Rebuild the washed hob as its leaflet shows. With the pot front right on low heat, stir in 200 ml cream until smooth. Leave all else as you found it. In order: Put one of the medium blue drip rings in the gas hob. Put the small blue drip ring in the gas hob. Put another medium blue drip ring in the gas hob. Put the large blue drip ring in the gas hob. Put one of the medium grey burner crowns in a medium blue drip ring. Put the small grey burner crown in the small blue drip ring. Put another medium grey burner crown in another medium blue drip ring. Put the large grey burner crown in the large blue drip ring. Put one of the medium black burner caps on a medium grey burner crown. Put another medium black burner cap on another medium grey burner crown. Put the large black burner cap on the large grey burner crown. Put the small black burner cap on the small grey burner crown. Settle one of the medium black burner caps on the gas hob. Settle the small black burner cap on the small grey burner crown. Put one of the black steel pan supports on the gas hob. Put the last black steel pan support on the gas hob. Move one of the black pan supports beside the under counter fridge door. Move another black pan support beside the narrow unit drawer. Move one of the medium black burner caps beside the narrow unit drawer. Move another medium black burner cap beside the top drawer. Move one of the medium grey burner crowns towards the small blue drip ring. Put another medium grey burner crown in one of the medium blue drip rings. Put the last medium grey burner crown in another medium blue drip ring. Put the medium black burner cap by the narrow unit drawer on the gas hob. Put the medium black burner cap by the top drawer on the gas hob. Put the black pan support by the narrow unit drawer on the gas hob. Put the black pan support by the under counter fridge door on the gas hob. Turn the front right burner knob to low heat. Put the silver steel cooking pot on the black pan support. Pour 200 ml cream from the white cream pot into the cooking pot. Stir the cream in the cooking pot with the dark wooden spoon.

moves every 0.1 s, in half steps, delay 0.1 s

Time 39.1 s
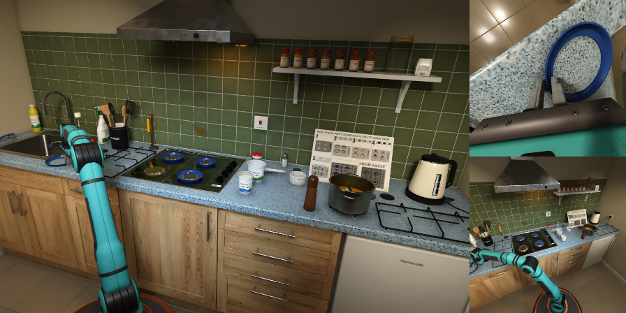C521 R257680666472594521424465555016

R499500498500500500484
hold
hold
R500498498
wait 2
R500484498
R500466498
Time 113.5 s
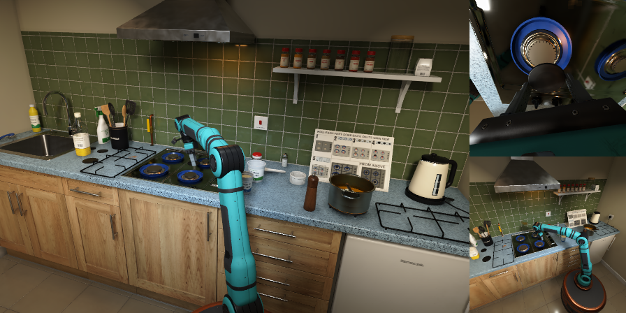C521 R450663639523597501494500600069

hold
hold
hold
hold
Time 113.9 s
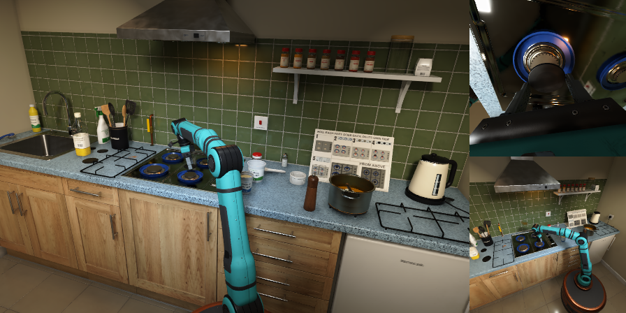C521 R446667639522597501493500600069

hold
hold
R503496497
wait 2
R503496497
hold
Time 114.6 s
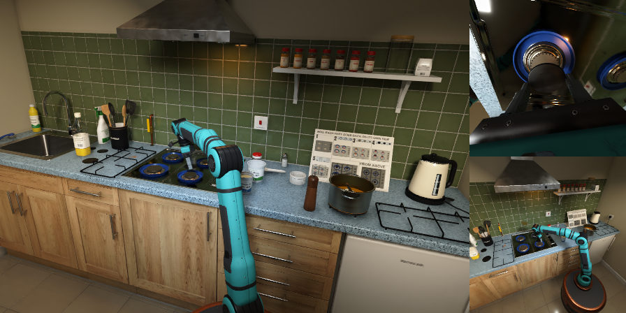C521 R447667639522597501493500600069

hold
R499506496
R497516495
R497530495
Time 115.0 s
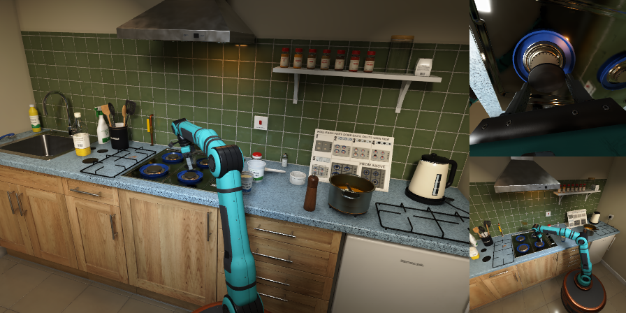C521 R447667639522597501493500600069

R497540495
R497540495
R497536495
R499528496
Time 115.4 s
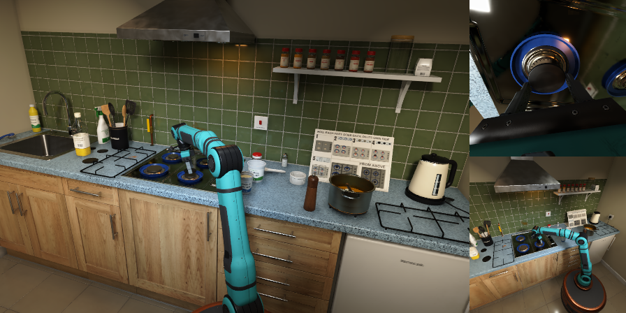C521 R446674638522597501494500600069

R499522496
R501514496
R501506496500500498510
hold
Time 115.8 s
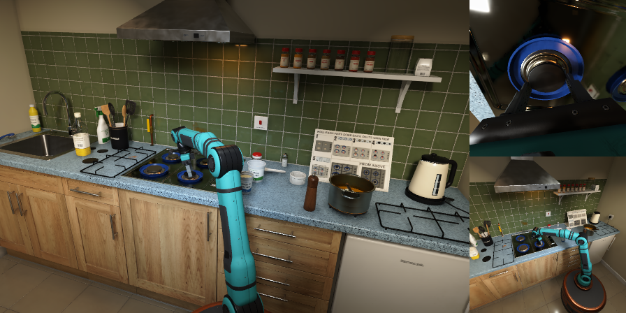C521 R446678638522597501494500600069

hold
hold
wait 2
R496482499
R492468500502498500500
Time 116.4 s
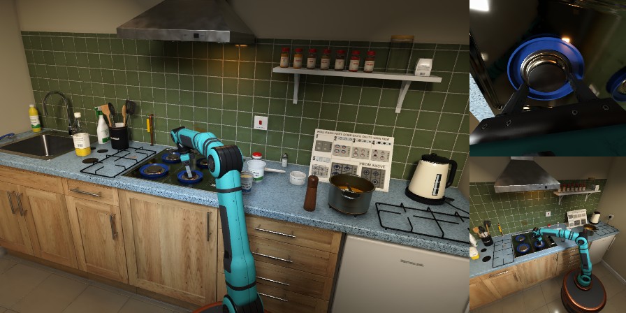C521 R446678638523597501494500600079

R489456503504490499500
R485456509507480496500
R486462515513462491500
R487468519520446486500
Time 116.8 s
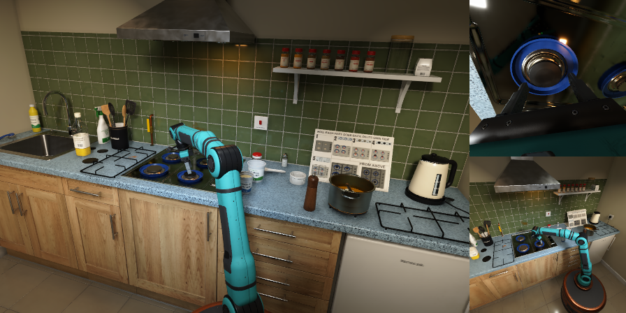C521 R444672639524597505487498599079

R488474524522434485500
R487478526527430484506
R486480530527426482500
R484482531527426482500
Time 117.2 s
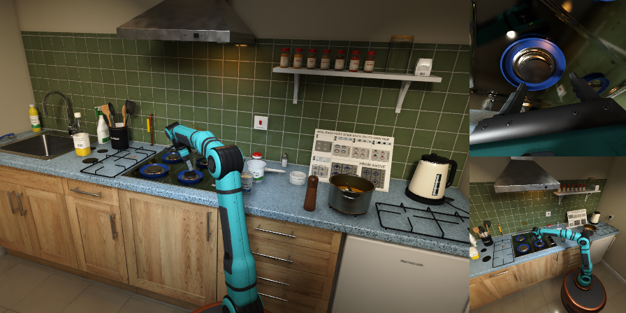C521 R442669644526593525453489588085

R482480531527426482500
R482480531527426482500
R480478530529424483500
R478480530529424483500
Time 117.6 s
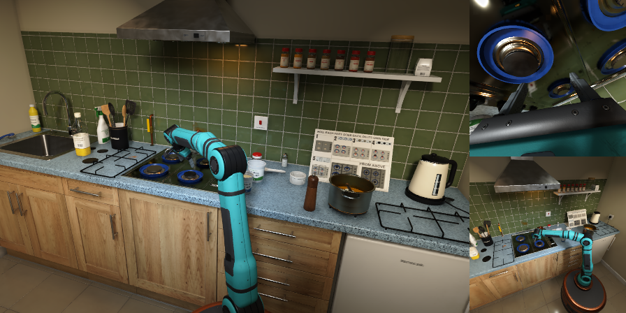C521 R439666649520585548421486559085

R477480527529424483500
R477480525529426483500
R475480525527426484500
R476480523527426484500
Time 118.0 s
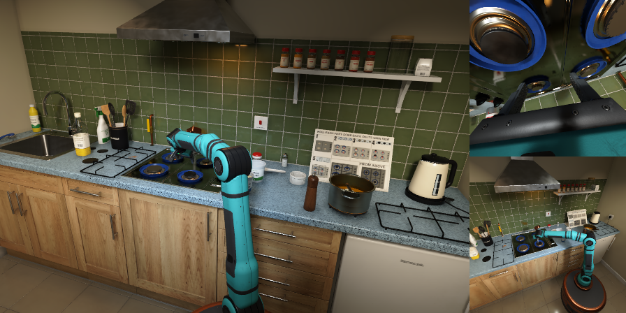C521 R436663654505575565403489520085

R478482521524432485500
R481484518524440487500
R486484513518454492500
R492488508514468495500
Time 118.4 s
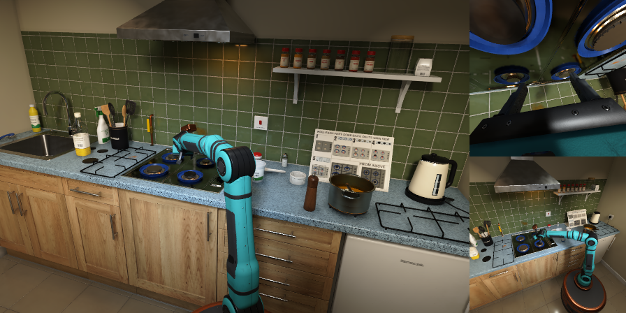C521 R432661658485567573402497482085

R495492503509482498500
hold
hold
R500496498500498500500
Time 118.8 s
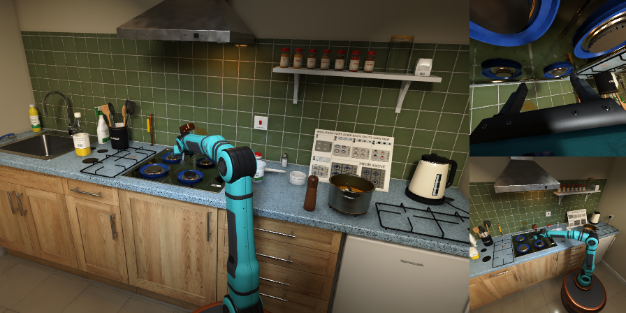C521 R431660659478564574404500472085

hold
hold
hold
hold
B500502500
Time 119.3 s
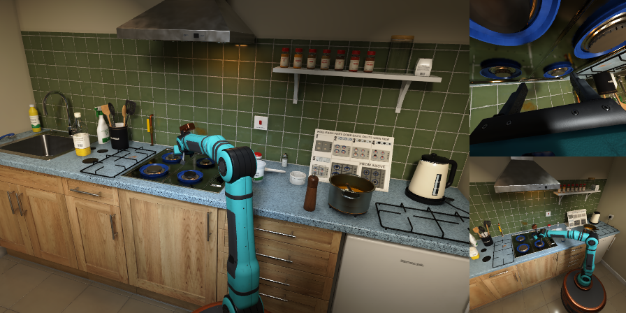C521 R431660659478564573404500471085

B498507500
B495514500
B493522500
B491530500
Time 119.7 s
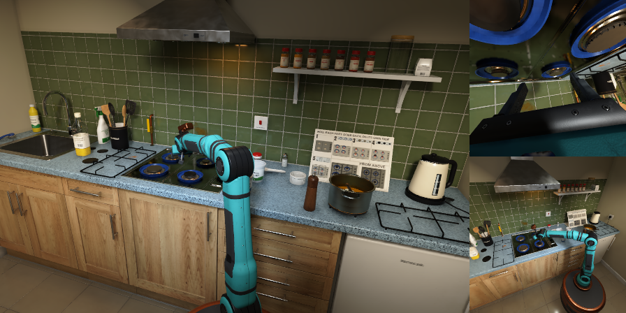C521 R427660660478564573404500471085

B488537500
B486544499
B484550499
B482555500
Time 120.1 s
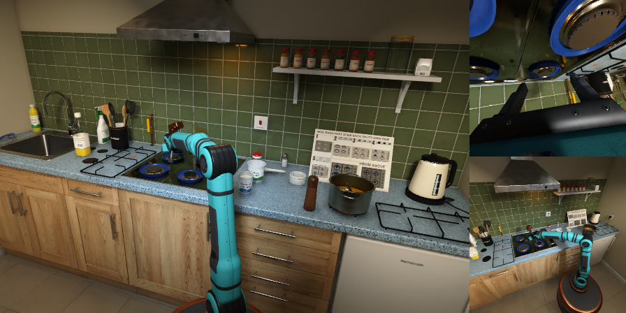C521 R412660665478564574404500471085

B481560500
B480564500
B479567500
B477569500
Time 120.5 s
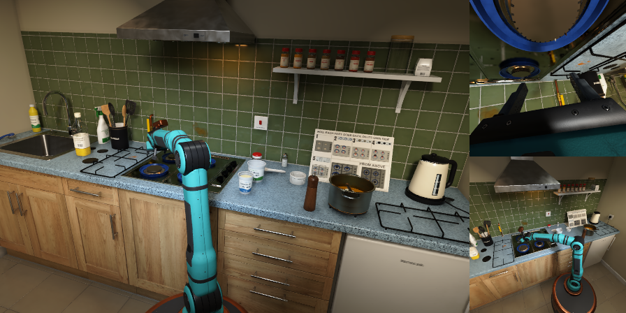C521 R387660674478564573404500471085

B477571499
B477572499
B478571500
B478570500
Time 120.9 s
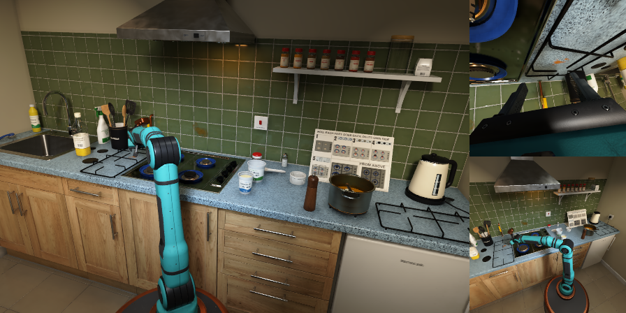C521 R358660684478564573404500471085

B478568500
B479565500
B481561500
B482556500
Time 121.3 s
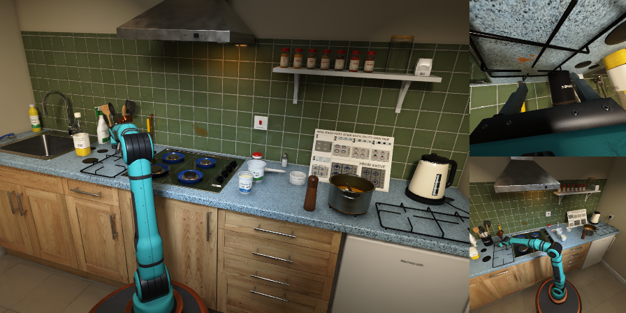C521 R330660693478564573404500471085

B484551500
B485545500
B488539499
B490532499
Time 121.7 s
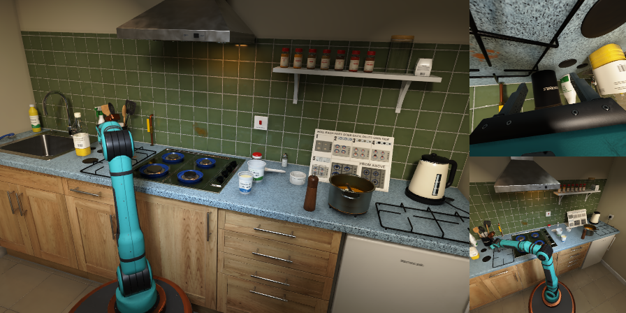C521 R310660700478564573404500471085

B492524500
B494516500
B497508500
hold
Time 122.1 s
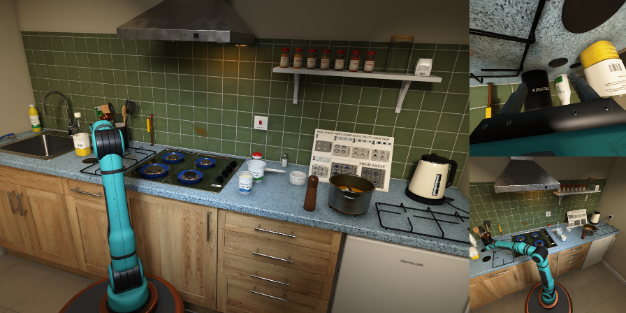C521 R301660703478564574404500471085

hold
hold
hold
R492500506
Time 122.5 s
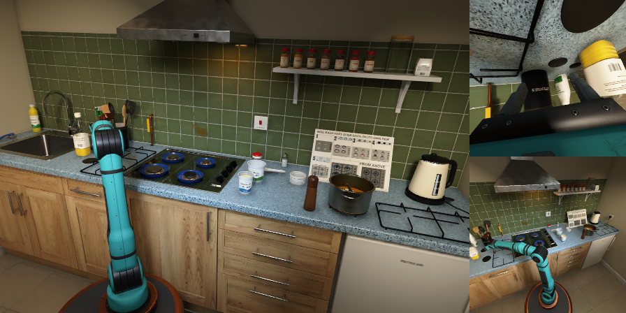C521 R301660703478564574404500471085

R483504516
R468512535
R456520551500498500500
R446528561
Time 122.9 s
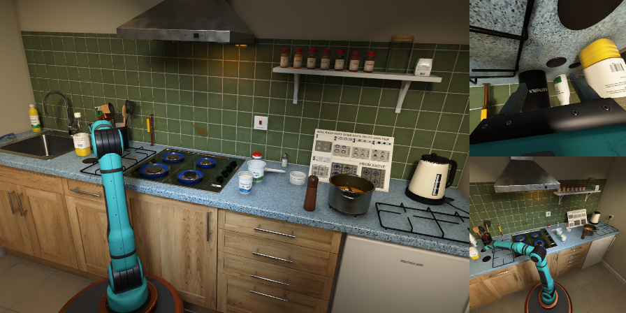C521 R298661707478564573404500471085

R444532560
R452532544
R463526524
R479514509
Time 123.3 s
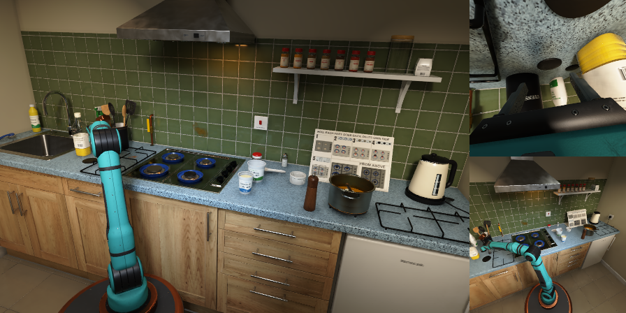C521 R289667716478565573404500471085

hold
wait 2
R500498498
hold
R500502502
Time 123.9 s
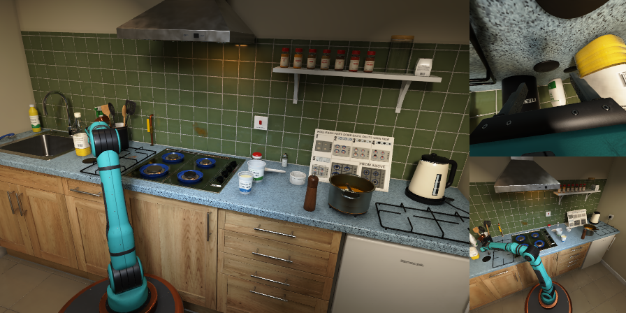C521 R287669717477564573404500471085

R498508510
R494520525
R490534541
R488542548
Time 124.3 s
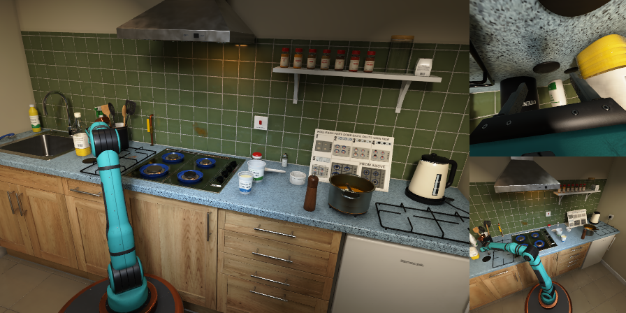C521 R287671720477564573404500470085

R486542546
R488534540
R490526532
R492520523
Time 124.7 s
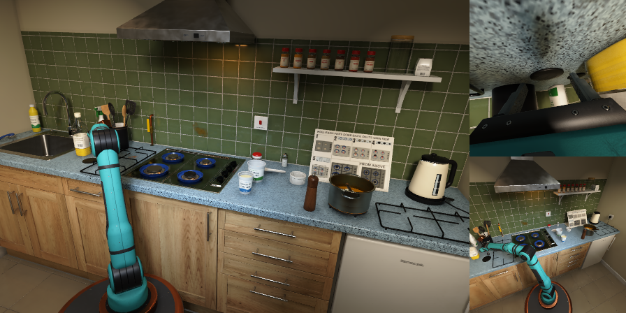C521 R285678727477564573404500471085

hold
hold
R500496498
hold
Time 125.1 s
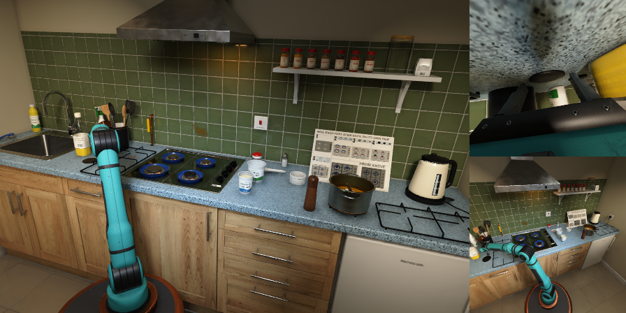C521 R284679729477564573404500470085

hold
hold
hold
R500496498500500500460
R500496498500500500460
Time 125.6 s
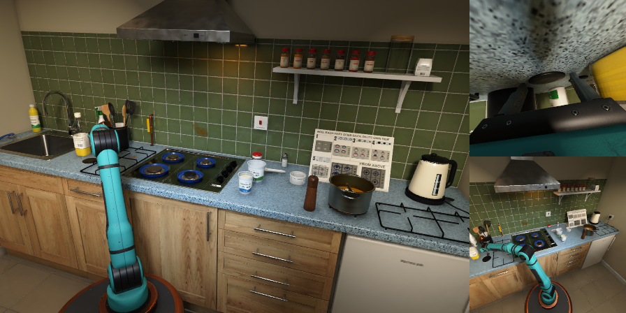C521 R284680729477564573404500470085

R500496498500500500460
R501496496500500500490
R501496496500500500490
R501496496500500500490
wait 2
R503486488
R508476475
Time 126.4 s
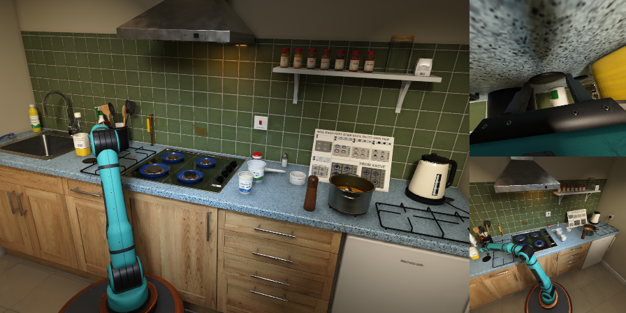C521 R284680729477564573404500470069

R514456454
R519444441
R525434440
R535432451500502500500
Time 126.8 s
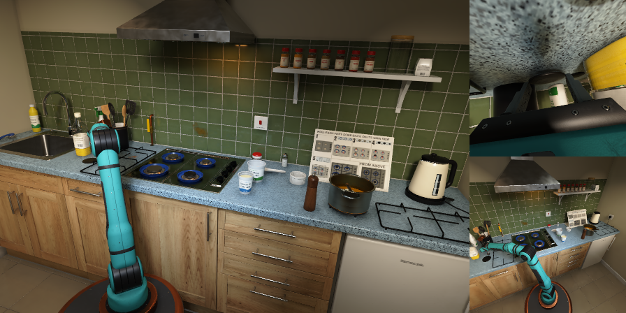C521 R286675724477564573404500470069

R562442460500506500500
R594456462500510500500
R627462456500512500500
R650464451500514500500
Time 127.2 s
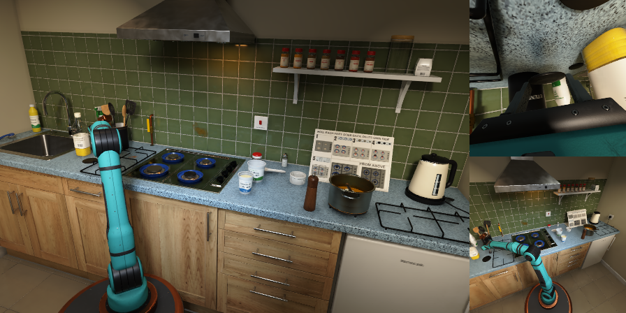C521 R294666717479564574404500473069

R662464448500516498500
R668466447500518498500
R670470454500518498500
R673474461500518500500
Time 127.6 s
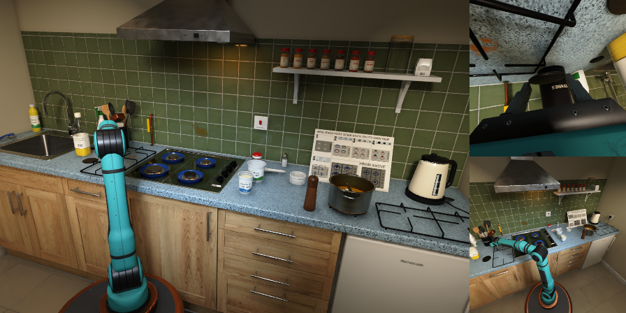C521 R319661709485564575402500480069

R676480472500518500500
R676486480500518500500
R678492491500518498500
R679498502499520498500
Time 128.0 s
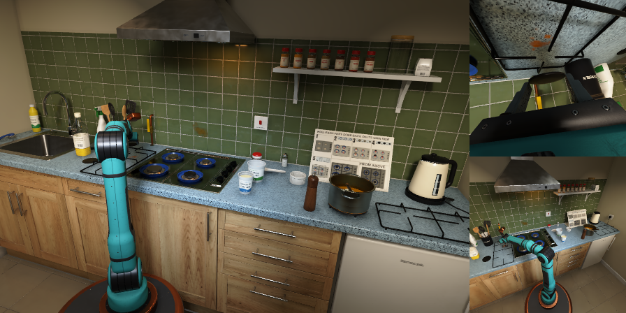C521 R346657705492564576401499490069

R678504514499520498500
R678510522500518498500
R677512526500518498500
R673514527500518498500
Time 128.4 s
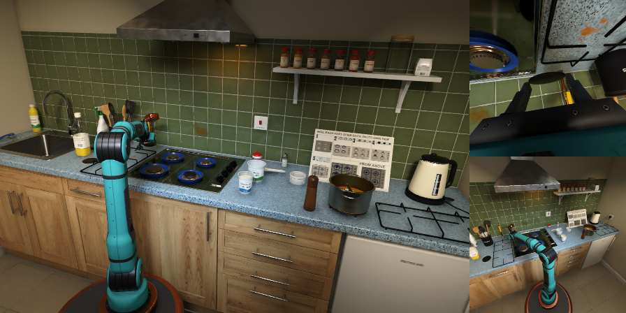C521 R375658706499565576400500500069

R657514525500516500500
R632518523500514500500
R593522517
R553526509500506498500
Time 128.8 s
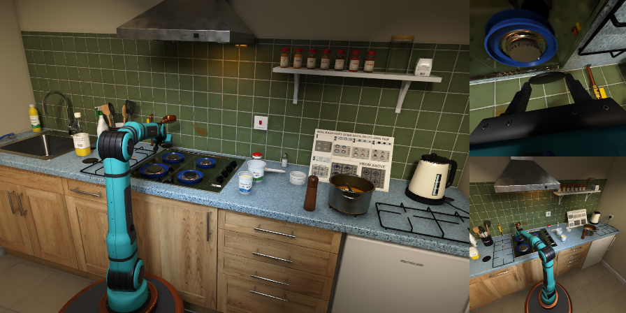C521 R400661710506565576400499508069

R524520502
R508512500
hold
hold
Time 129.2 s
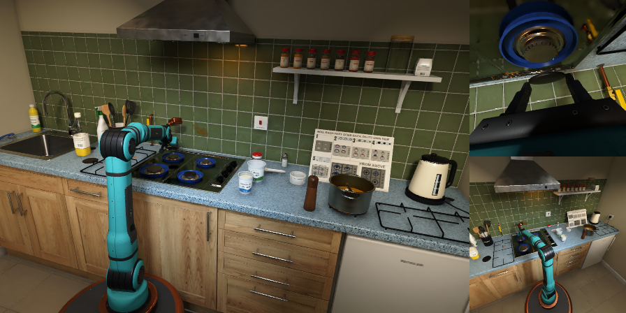C521 R407665712508565576401500511069

hold
hold
R501506496
R501516494
R504532493502500500500
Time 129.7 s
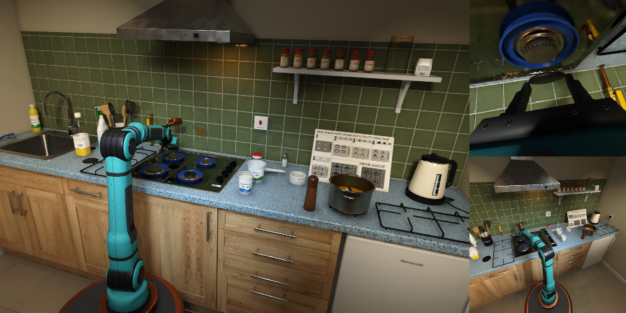C521 R407665712508565576401500511069

R504542493
R503542495
R501536496
R501530496
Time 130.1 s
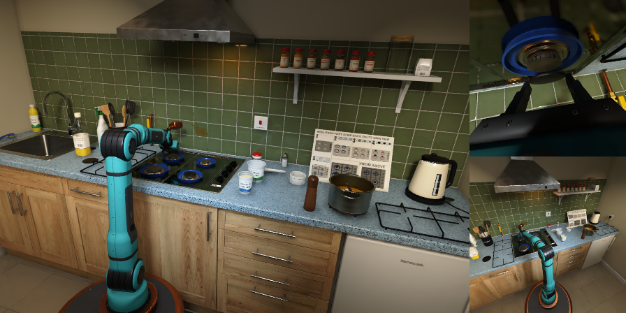C521 R408672711508564576401500511069

R499522496
R501514496
R499506496500500500510
hold
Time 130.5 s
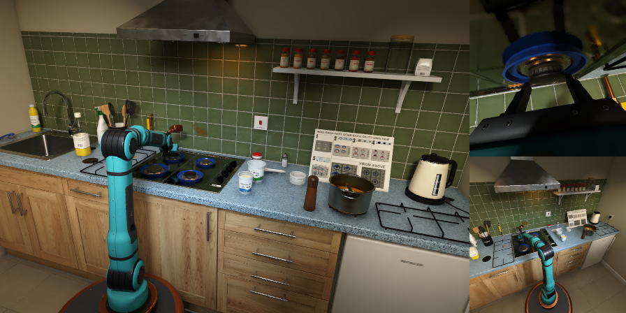C521 R408676711508564576401500511069

hold
hold
R499486487
R492476475
R474464463496504501500
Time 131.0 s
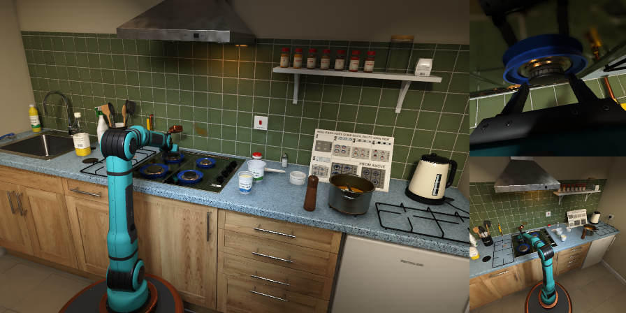C521 R407677711508564576401500511079

R447456456489510501500
R409454459481516503500
R373454462474522506500
R348458466467526506500
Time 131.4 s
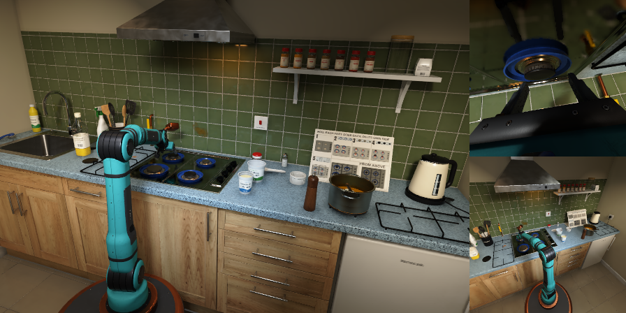C521 R400671705510568573401499515079

R333462466465528508528
R325468466464530512500
R319476465466530514500
R315484464466530518500
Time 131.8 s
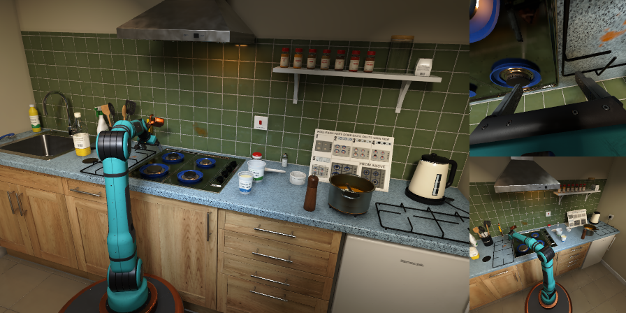C521 R375665700517580557404499529107

R313492465466528520500
R311498465466528520500
R309502464466528522500
R309502464466528522500
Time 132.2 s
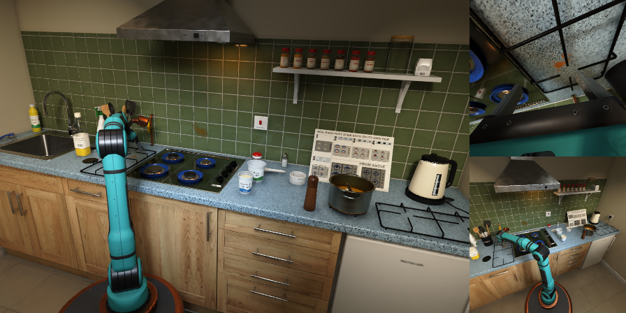C521 R346663695517591539411497545107

R309500464467528523500
R311500465467528523500
R313502465468528521500
R326502469468526519500
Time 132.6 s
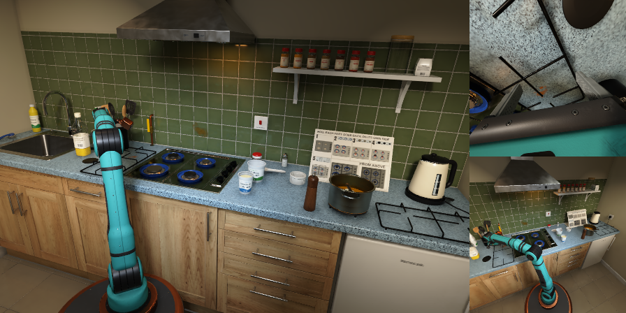C521 R315664689510597520420496560107

R346500472473522518500
R382498476478516515500
R416498483484512513500
R453498490
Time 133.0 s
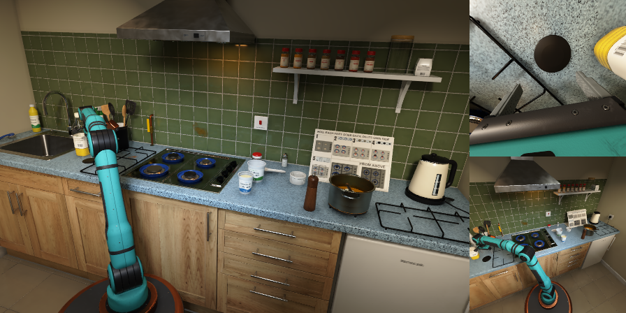C521 R290664685503600505429499570107

hold
R493498496
hold
hold
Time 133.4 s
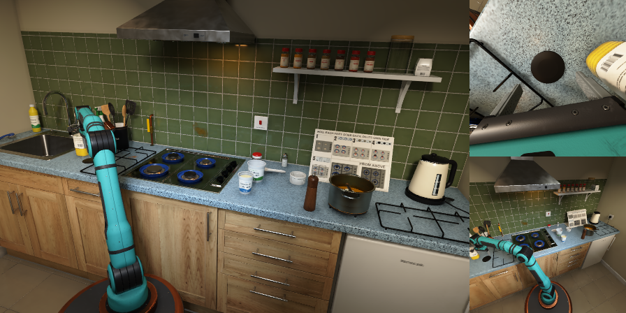C521 R284664684500600501431500572107

hold
R499510498
R499524498
R497546497498500500500
R497562495
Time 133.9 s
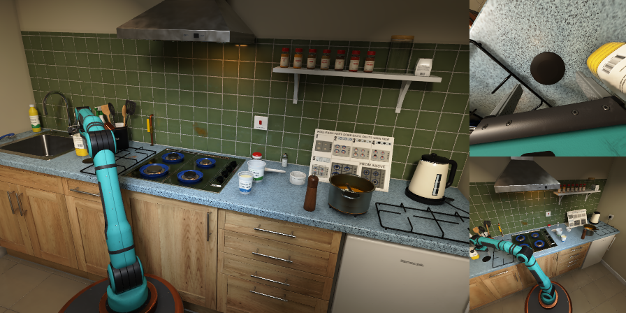C521 R284666684500600501431500572107

R497566495
R499562496
R499550498
R500540498
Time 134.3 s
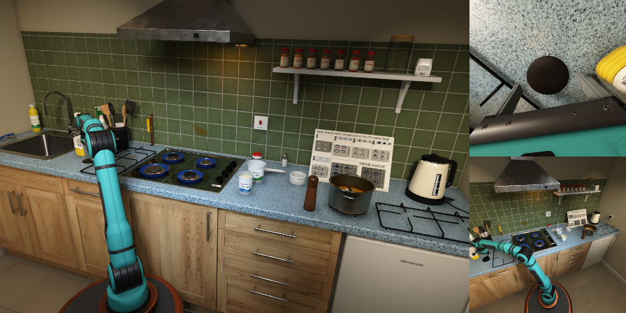C521 R283677684500600500431500572107

R500524498
R501512496500498500500
hold
hold
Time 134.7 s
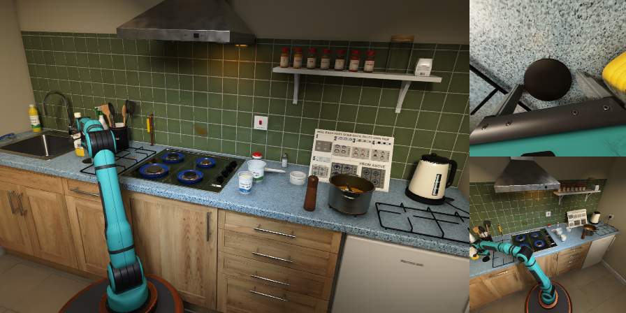C521 R283682684500600499431500572107

hold
R500496498500500500460
R500496498500500500460
R500498498500500500460
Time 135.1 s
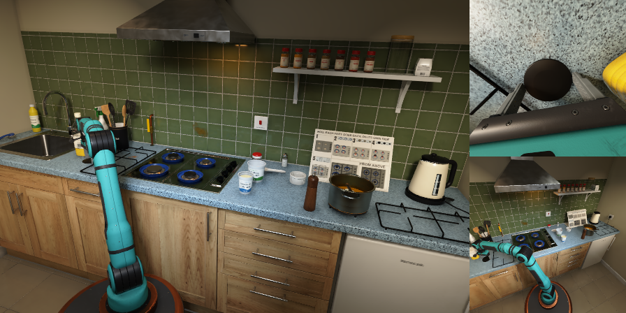C521 R283682684500600499430501572091

R500498498500500500490
R500498498500500500490
R500498498500500500490
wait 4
R499482498
R500466498
R509444498500498500500
R524428494500494500500
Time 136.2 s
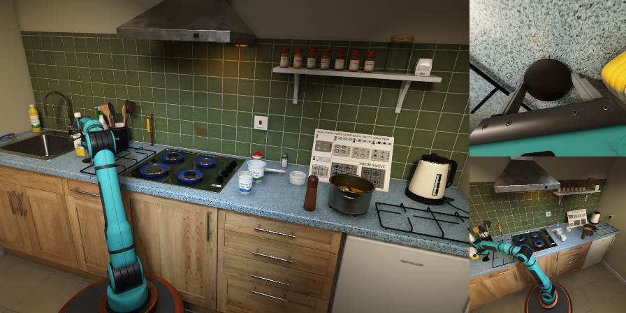C521 R283680684500600499430501572091

R557418486500488500500
R591416474502482500500
R627418464502474500500
R649426459500470500500
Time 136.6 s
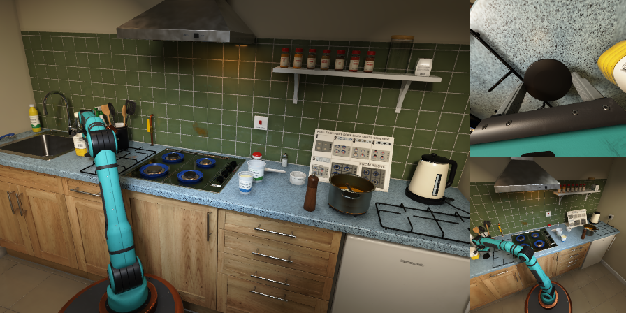C521 R290669683500600499427500568091

R662442456500468500500
R668464454500468500500
R673484451500468500500
R675496451500470498500
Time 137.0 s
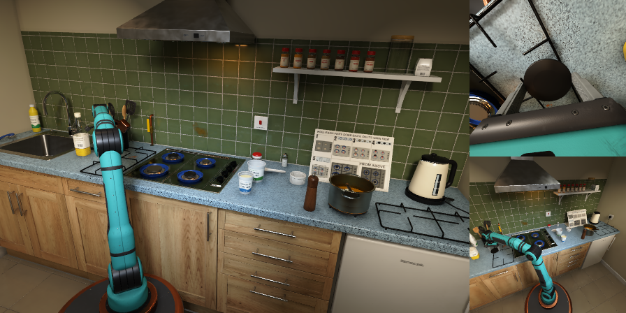C521 R315659676499600499416500554091

R677506452500470498500
R677508452500470498500
R678510450500468498500
R678510450500468498500
